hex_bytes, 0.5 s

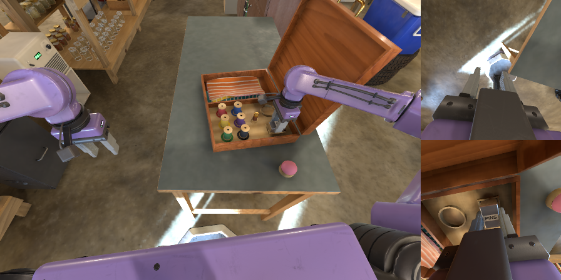R 256 534 410, 1 100 0, 14 0 -99, 35. L -294 420 237, 0 100 0, 99 0 14, 46. Base. Camera 583, 0 84 54, 100 0 0

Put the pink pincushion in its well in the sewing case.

80080076A8087FF8007F780080080080080080082D800800800
